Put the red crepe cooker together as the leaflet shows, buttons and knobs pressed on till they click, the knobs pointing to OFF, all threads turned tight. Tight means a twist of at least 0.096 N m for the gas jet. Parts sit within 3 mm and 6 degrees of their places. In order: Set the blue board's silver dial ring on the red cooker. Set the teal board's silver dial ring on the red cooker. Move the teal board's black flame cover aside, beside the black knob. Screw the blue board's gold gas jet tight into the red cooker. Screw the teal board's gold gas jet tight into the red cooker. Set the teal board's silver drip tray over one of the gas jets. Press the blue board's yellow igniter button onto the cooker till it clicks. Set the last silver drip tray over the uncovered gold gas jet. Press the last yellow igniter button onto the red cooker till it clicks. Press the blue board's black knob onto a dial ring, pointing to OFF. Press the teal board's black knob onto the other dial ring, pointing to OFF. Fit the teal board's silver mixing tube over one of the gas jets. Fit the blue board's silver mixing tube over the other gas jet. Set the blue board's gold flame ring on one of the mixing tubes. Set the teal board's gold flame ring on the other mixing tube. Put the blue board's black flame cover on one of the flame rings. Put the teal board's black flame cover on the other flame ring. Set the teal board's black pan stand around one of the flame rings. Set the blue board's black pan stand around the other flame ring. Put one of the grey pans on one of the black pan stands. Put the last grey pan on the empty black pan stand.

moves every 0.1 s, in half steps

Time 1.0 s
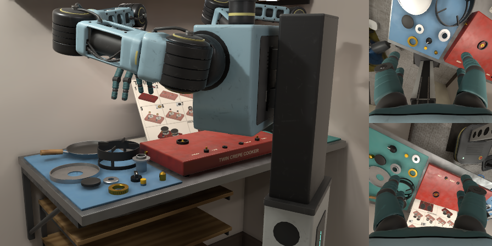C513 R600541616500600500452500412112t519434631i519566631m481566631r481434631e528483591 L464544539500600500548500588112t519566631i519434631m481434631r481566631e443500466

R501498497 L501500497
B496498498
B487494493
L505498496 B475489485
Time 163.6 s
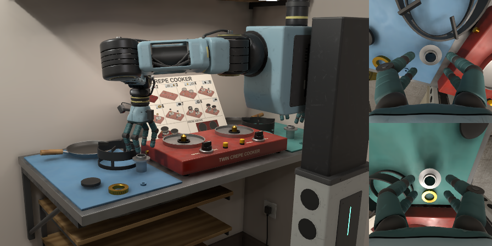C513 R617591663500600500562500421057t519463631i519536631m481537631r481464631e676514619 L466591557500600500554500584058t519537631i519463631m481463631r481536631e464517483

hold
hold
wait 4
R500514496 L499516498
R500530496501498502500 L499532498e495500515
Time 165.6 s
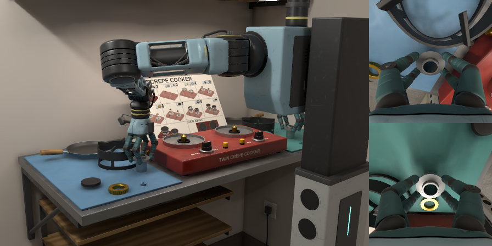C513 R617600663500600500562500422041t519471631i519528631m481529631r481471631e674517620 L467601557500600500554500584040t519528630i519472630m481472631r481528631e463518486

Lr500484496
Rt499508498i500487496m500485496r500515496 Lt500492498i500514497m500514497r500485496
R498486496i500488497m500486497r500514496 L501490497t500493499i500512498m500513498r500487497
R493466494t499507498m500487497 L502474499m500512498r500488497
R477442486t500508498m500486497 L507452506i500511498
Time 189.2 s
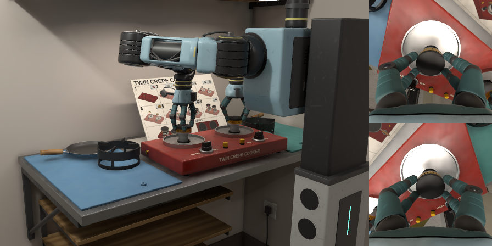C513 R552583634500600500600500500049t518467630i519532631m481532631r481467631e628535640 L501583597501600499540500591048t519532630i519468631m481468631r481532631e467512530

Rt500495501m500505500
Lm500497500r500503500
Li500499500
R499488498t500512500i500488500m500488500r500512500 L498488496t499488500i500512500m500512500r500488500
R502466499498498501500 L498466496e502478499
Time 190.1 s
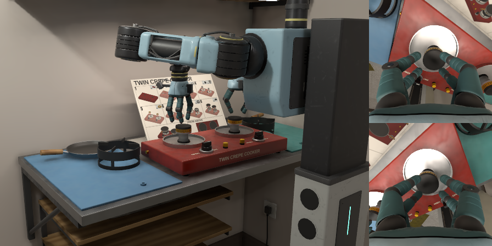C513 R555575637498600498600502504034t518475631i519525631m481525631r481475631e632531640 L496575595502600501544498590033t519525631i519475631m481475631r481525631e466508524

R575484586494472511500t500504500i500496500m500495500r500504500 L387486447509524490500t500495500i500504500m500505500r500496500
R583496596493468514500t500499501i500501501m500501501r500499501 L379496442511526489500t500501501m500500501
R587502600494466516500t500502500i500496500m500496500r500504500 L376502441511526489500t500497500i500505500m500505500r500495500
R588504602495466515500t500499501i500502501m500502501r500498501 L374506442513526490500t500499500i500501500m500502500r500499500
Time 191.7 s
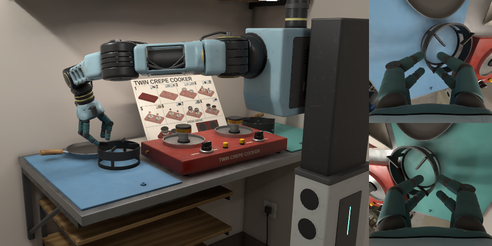C513 R599587691476595482577530556024t518480631i519520631m481520631r481481631e652529635 L431587565524596518576470557023t518520631i519481631m481480631r481520631e462518494

hold
hold
hold
hold
R499496498 L502498499
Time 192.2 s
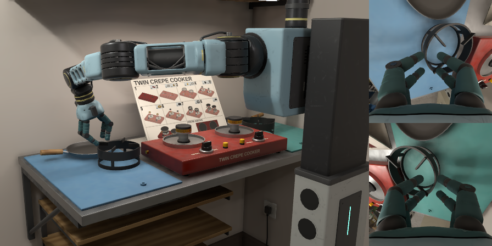C513 R599587691476596482577530556024t518480631i519520631m481520631r481481631e652529635 L431587565523596518577471557023t518520631i519481631m481480631r481520631e462518494

hold
hold
hold
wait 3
R500520496 L503520497
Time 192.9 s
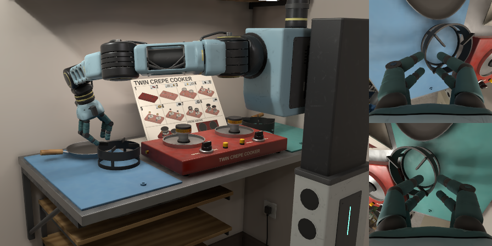C513 R598587691476596482577530556024t518480631i519520631m481520631r481481631e652529635 L431587565523596518577471557023t518520631i519481631m481480631r481520631e462518494

R500540496 L504540498
R498554496501500502500 L504554498
R499556498 L501556497
R501548497 L501548497500498500500
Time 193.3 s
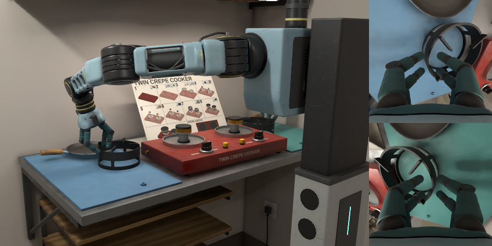C513 R598595691476595482577530556024t518480631i519520631m481520631r481481631e651531635 L431595566524596518576471557023t518520631i519481631m481480631r481520631e462521496

R503536497t500506500i500496500m500495500r500505500 L501536497t500495500i500504500m500505500r500496500
R500522496 L501522497
Rt500506500i500496500m500495500r500505500 L501512497t500494500i500504500m500505500r500496500
R499504498t500506500i500496500m500495500r500505500 L501506497t500494500i500504500m500505500r500496500
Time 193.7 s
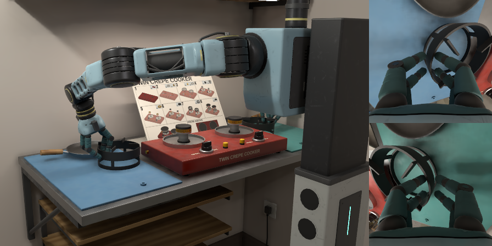C513 R598599691476595482577530556014t518486631i519516631m481515631r481485631e650533635 L431599566523596518576471558014t518514631i519484631m481485631r481516631e462522497

Rt500506500i500496500m500495500r500505500 Lt500495500i500504500m500505500r500496500
R501500497t500506500i500496500m500495500r500505500 Lt500494500i500504500m500505500r500496500
Rt500506500i500496500m500495500r500505500 Lt500494500i500504500m500505500r500496500
Rt500505500i500496500m500495500r500505500 Lt500494500i500504500m500505500r500496500
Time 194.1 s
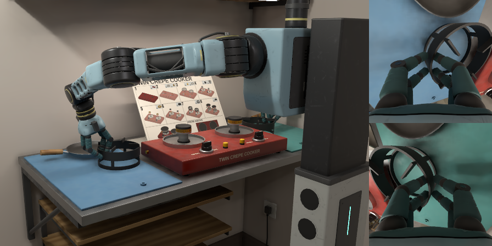C513 R598600691476595482577530556004t518492632i519512631m481510631r481491631e650533635 L431600566523596518576471558003t518508632i519489631m481489631r481512631e462523497

Rt500500499i500496500m500495500r500505500 Lt500499500i500504501m500500499r500496501
Ri500496500m500500499r500505500 Li500504500m500500499r500496500
Rt500509496i500491496m500488495r500510495 Li500499500r500495500
Rt500524488i500472483m500470481r500530480 L501500497t500492496i500510495m500510496r500491496
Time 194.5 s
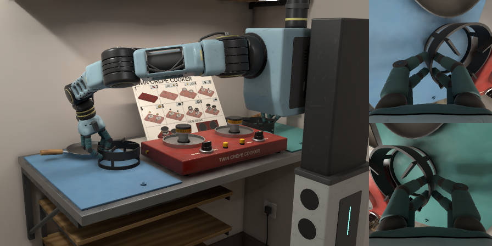C513 R598600691476595482577530556000t518493631i519509631m481509631r481493632e650533635 L431599566523596518576471558002t518508632i519489632m481489631r481508631e462523497

Rt500529483i500465474m500462472r500537471 Lt500478487i500530481m500529482r500472482
Rt500528482i500464472m500461470r500537470 L500500496t500468477i500544463m500543465r500460464
Rt501530479i500461467m500459465r500540464 Lt500466473i500546456m500544458r500457457
R501496497500500500500t501531477i500460465m500458462r500541461 Lt501467474i500544458m500543460
Lm500542461
Rm500458463
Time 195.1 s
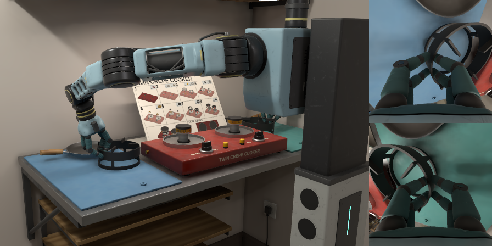C513 R598600691476596483577529557000t518495631i519508630m481507630r481494631e650533635 L431600565523596517576471558000t518505630i519493630m481493629r481506630e462523497

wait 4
L501496497
R500492496 L501492497
R500472496 L503472497
R500448496 L506448498
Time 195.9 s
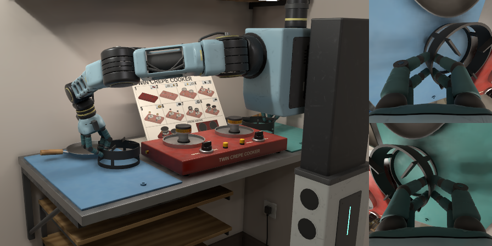C513 R598598691476596483577529557000t518495631i519508630m481507630r481494631e650533635 L431598565523596517576471558000t518505630i519493630m481493629r481506630e462522496

R496414491 L516418502
R491388484t501532476i500459462m500457460r500543457 L529394507501502497500
R480376467t501533474i500457459m500456457r500544454 L547384515
R469378450m500456458 L568386522501502497500
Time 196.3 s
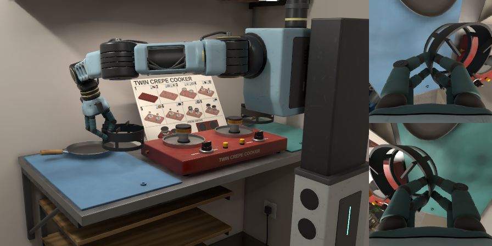C513 R596581688476596483577529557000t518495631i519507630m481507630r481494631e654528634 L436582567523596517576471558000t518505630i519493630m481493629r481506630e462518492

R455394428i500458460 L587400531
R444414411e510488498 L603416535501502497500e501472497
R434434398498502501500e515484494 L614434539
R426452390e504484500 L622448543501504497500
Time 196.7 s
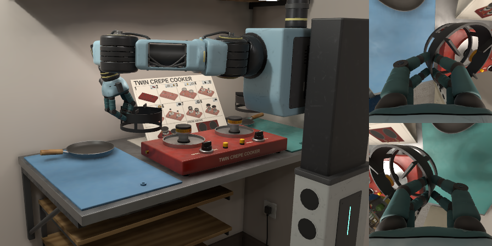C513 R587567674477596484578528556000t518495630i519507630m481507630r481494631e657524633 L453568574523596517577471557000t518505630i519493630m481493629r481506630e462513490

R423464387 L626460543
R421474383 L629470544
R421482383 L629480544
R425490386 L627488545501502497500
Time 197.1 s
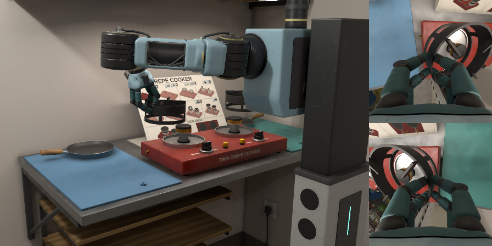C513 R574564656477596484578528556000t518495631i519507630m481507630r481494631e657523634 L473564582523596517578472556000t518505630i519493630m481493629r481506630e462511494

R435502401 L609500537
R448510422 L588510529
R469510450 L554510516e500498530
L528506506e500498515
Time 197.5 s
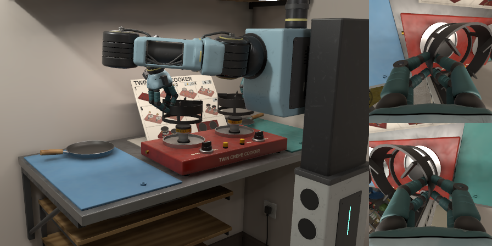C513 R566565644477596483578529556000t518495631i519507630m481507630r481494631e653525635 L486565587523596516578472556000t518505630i519493630m481493629r481506630e462511501

Le500494506
hold
R500498496499500503500
hold
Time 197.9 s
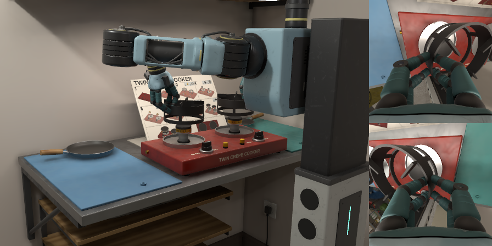C513 R566565644476596483578529556000t518495631i519507630m481507630r481494631e653525635 L487565587524596517578471555000t518505630i519493630m481493629r481506630e462510501

hold
hold
Li500543459r500457456
hold
Rt501533475r500544453
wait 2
R501520497499498503500 L499520498501500497500
R501544497498496505500 L499544498
R502566499 L499566498
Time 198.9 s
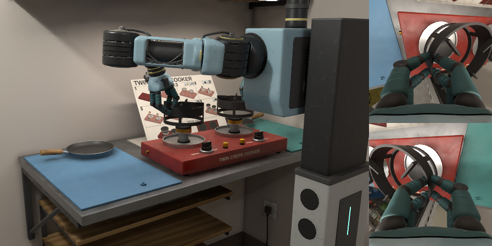C513 R566568643475595482577530556000t518495631i519507630m481507630r481494631e654526635 L487568587524596517578471555000t518505630i519493630m481493629r481506630e462511502

R502574499 L501576497
R501574497 L500574496
R500566496 L500566496
R500552496 L500550496
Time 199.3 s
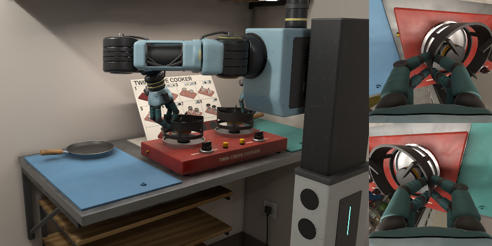C513 R566581644475595482576531557000t518495631i519507630m481507630r481494631e654529634 L487581587525596517578470556000t518505630i519493630m481493629r481506630e461516502

R500538496t501526483i499465473m499464472r499538467 L500540496t501474482i499536472m499535473r499464469
R501522497t500510496i500486493m500486493r500515492 Lt500490495i500514493m500514493r500485492
R501508497500500500500t500499500i500501500m500501500r500499500 Lt500501500i500499500m500499500r500501500
Rt500497500i500503500m500503500r500497500 Lt500502500i500496501m500497500r500503500
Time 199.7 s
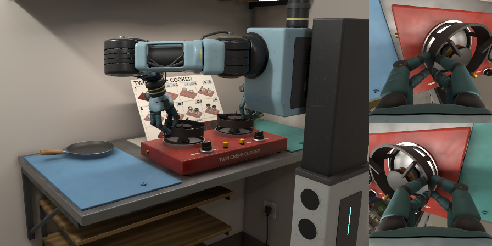C513 R567586643474595482576531557000t518494631i519509630m481508631r481493631e654530634 L487585586524596517578470555000t518507631i519493630m481492630r481508631e461517503

Rt500495500i500505500m500505500r500495500 Lt500504499i500495500m500495500r500504499
Rt501490499i500510500m500510500r500490499 Lt501509500i500490501m500490501r500509500
Rt501489499i500510500m500510500 Lt501510500m500489501r500509500
R501498497t501494500i500504501m500505500r500494500 Lt501506501i500495501m500495501r500506501
